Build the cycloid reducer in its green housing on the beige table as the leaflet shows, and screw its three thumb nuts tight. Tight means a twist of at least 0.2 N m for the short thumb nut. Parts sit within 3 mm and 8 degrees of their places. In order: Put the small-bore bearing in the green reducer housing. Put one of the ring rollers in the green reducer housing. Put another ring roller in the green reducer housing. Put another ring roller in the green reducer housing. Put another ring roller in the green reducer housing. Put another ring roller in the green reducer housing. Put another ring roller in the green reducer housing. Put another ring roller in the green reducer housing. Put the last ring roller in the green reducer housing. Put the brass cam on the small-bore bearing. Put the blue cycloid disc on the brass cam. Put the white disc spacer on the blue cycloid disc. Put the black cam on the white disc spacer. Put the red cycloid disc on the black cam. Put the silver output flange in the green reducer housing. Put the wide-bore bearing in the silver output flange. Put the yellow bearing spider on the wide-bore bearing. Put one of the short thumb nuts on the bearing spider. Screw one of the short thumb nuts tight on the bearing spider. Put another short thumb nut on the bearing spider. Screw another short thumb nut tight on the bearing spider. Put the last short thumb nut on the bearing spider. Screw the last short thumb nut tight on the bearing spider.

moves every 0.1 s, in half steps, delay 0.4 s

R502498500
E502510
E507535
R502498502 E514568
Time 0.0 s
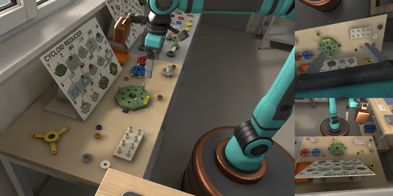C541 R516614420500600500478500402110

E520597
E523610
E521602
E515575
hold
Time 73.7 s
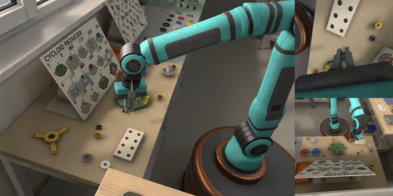C541 R499664421500600499403499475010

R491538644502556499500
R493550617502538499500
R496554578502522499500
R498552545
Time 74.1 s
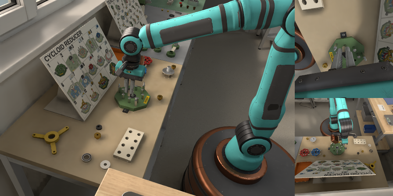C541 R497664449500600499404500528010

R500534519503504501500
R501518506503502501500
hold
hold
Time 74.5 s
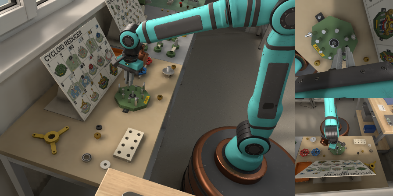C541 R496671469500600499414501552010

hold
hold
hold
R502498499
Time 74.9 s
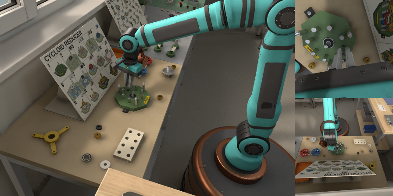C541 R495675472500600500415500553010

hold
R501498497
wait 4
R503498501
R503500501
R503502501
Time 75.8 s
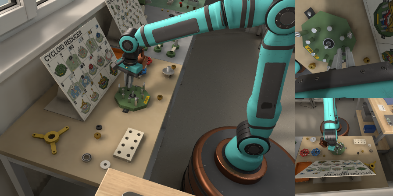C541 R495676471500600500415500553010

hold
R503504501
R503506501
R502508499
R500510500
R502510499
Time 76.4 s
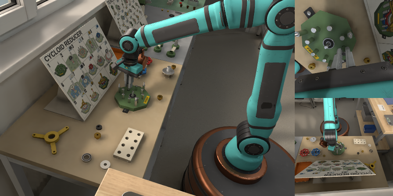C541 R495676471500600500415500553010

R502510499
R502506499
hold
hold
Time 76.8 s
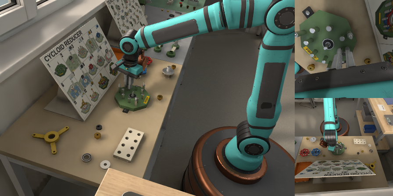C541 R495678471500600500415500553010

hold
R503498501500500500512
hold
hold
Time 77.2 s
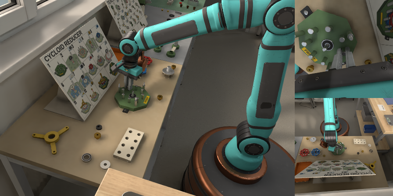C541 R495679471500600500415500553010

hold
R500494500500500500515
R500476504500504500500
R498456515500510500500
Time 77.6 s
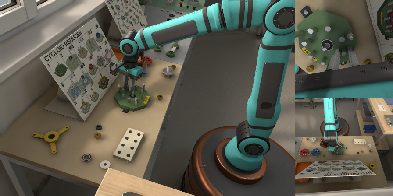C541 R496679472500600500415500553022

R496446535500520500500
R492450558500530500500
R490468573500538500500
R488486580500544500500
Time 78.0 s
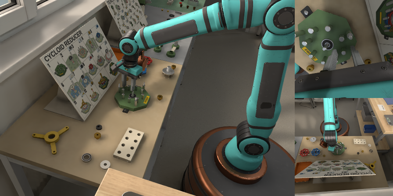C541 R495678472500600500416500554037

R488506579500546500500
R489518578500546500500
R488534573500542500500
R491542567502536501500
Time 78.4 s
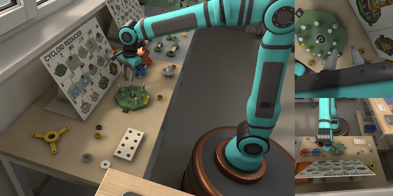C541 R494671481500600500426500567037

R493548551502526501500
R496544533502516501500
R500530516
hold
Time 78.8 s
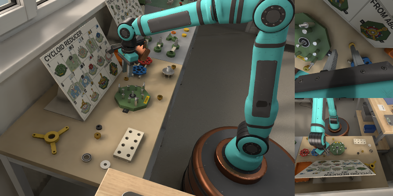C541 R492674493500600499445501584037

hold
hold
hold
R501510498
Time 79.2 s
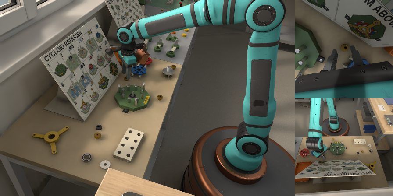C541 R491681499500600500453500588037

R503520499
R503526499
R502522501
R500512500
hold
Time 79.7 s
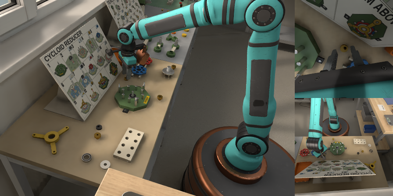C541 R491682499500600500453500588037

R501500498
R501498498500502500462
hold
hold
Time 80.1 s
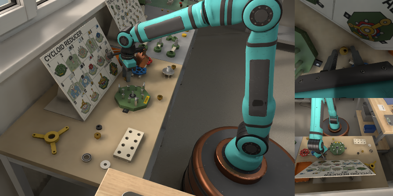C541 R491686499500600500453500588037

hold
R503498499
hold
hold
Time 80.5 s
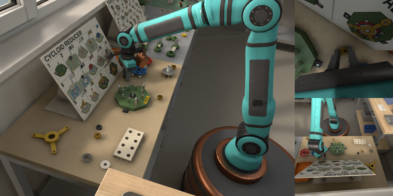C541 R491686499500600500454500589023

R504474488500488500500
R508452475500472500500
R514436453500436500500
R518438434500402500500
R520450423500372500500
R521460423500356500500
R522468425500348500500
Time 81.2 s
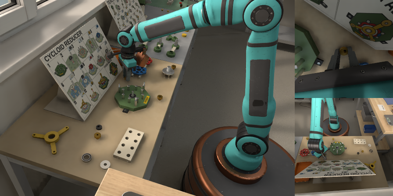C541 R492684498500600500449500586022

R522472427500346500500
R521478424498348500500
R521480422498354500500
R523486419498368500500
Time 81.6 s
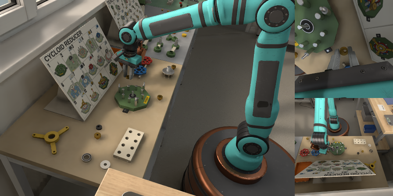C541 R494675487500600500409500540022

R525494419499388502500
R521504429499420502500
R517512446499452501500
R511512468
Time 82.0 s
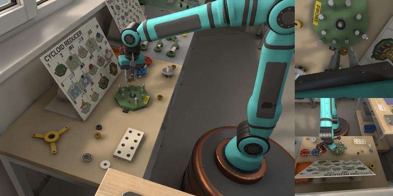C541 R497672477500600500406500467022

R504506485500492500500
hold
R502498499500498500500
hold
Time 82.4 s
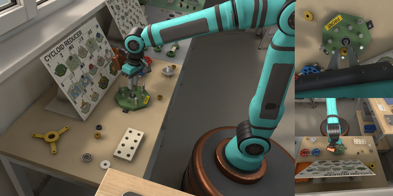C541 R501672463500600500443500418022

R503498501
hold
hold
R503500501
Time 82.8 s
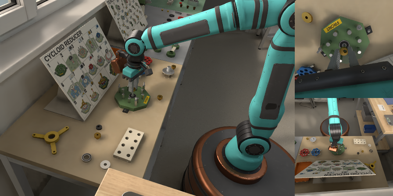C541 R501673461500600500446500416022

hold
R503502501
R502504499
R502508499
R502510499
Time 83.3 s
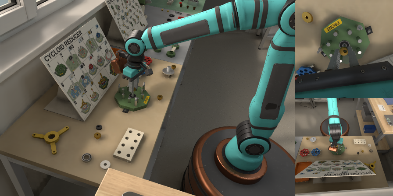C541 R501673462500600500446500416022

R502512499
R502512499
R500512500
R500512500
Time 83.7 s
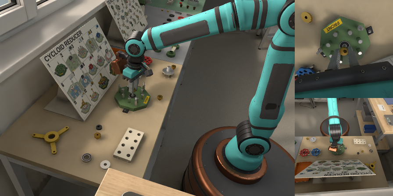C541 R502674462500600500446500416022

R500512500
R502512499
R502514499
R502514499
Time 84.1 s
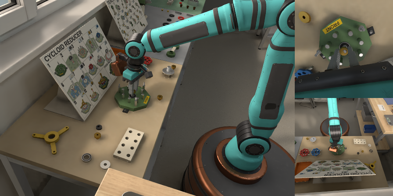C541 R502676462500600500446500416023

R502514499
R502510499
hold
hold
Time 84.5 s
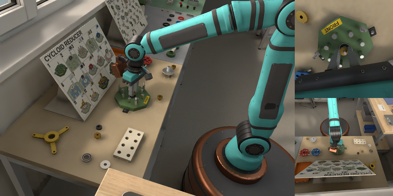C541 R502679462500600500446500416023

hold
R502498499500500500510
R500498500500500500509
hold
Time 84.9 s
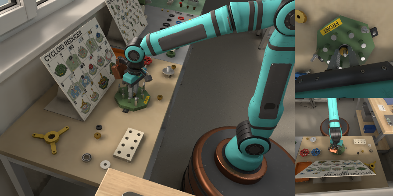C541 R502681462500600500446500416023

hold
R503494501
R503474501
R504450502
R502436515
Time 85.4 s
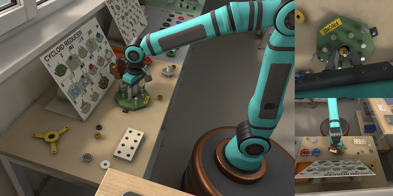C541 R501681462500600500446500416032

R504436533500504500500
R506452569500516500500
R512472600500528500540
R513490619500540500540
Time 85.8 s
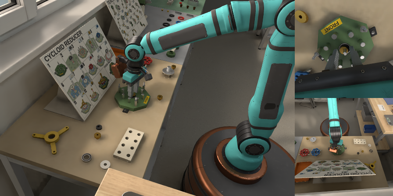C541 R502678462500600500446500416032

R515502621500546500540
R513510616500550500535
R514514611500552500500
R512518611501552499500
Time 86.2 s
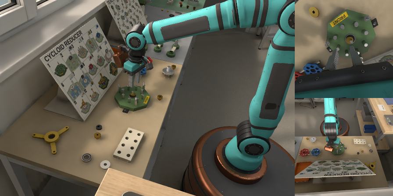C541 R502670470500600500441500420044

R512522614501550498500
R514526615503544499500
R514530612503536499500
R511528595502526501500
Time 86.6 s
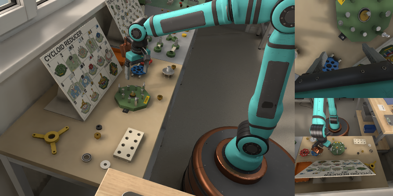C541 R504671489500600499422499438100

R508524571
R505518541
R504508518
hold
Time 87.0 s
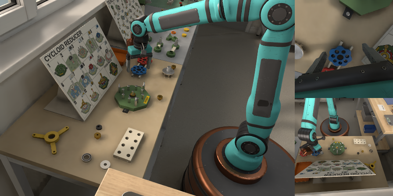C541 R506675508500600499408500460100

hold
hold
hold
hold
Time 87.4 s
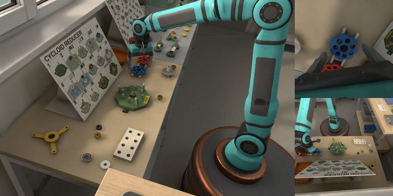C541 R507678517500600499406499466100

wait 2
R501508498
R501520496500502500500
R501526498
R501522498
R501512498
hold
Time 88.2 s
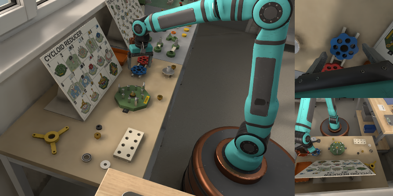C541 R507679517500600500406500466100

hold
R503498499502500501460
R503498499500500500460
R501498498500500500460
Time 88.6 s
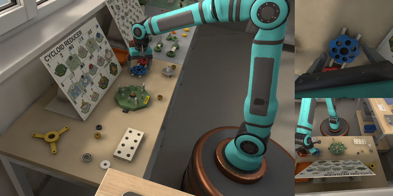C541 R507683517500600499406500467100

R501498498500500500490
R501498498500500500490
R501498498500500500490
hold
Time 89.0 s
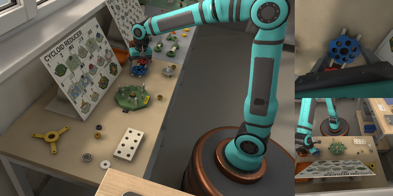C541 R507683517500600500406500467086

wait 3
R499480485500496500500
R497462465500490500500
R494442434502472501500
R493432405500452500500
R489428379500422500500
R487430364500398500500
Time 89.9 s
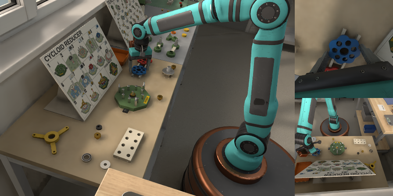C541 R507682516500600499406500466086

R485440353500380500500
R486450349497372500500
R486468349497378500500
R487488355497392499500
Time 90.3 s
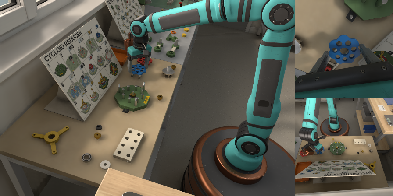C541 R505672501500600500420501440086

R490514375498416501500
R493536404498442500500
R497548440498466500500
R499548468498482500500
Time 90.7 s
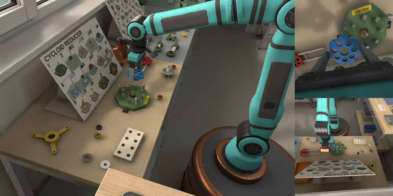C541 R502665478500600501476501403086

R501532486
hold
R502502498
hold
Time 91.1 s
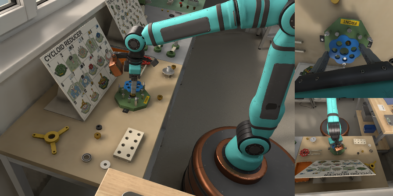C541 R501670463500600501508500400086

hold
hold
hold
R502498502
hold
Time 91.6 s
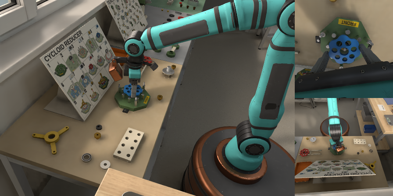C541 R501674462500600500511500401086

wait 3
R502498500
R504500500
hold
R504500500
R502502500
R502506500
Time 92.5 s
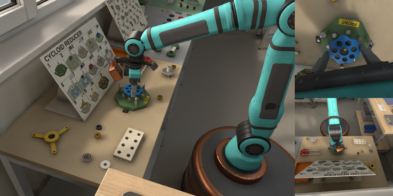C541 R501674462500600500511500401086

R502510500
R502510500
R502510500
R502510500
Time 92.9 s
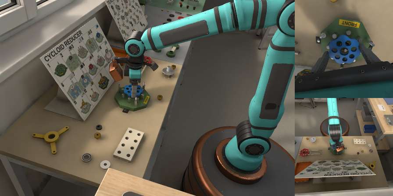C541 R501674462500600500511500401086

R500512498
R500512498
R500512498
R502510500
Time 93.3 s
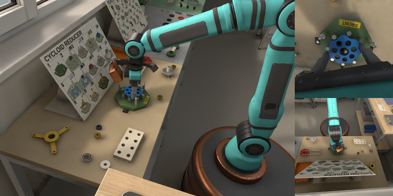C541 R501676462500600500511500401086

R502510500
R502510500
R502510500
hold
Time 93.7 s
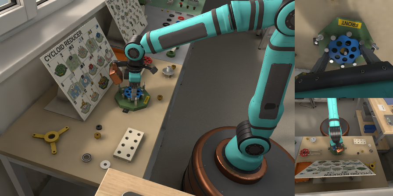C541 R501679462500600500511500401086

hold
hold
R502500500500500500510
R502500500500500500505
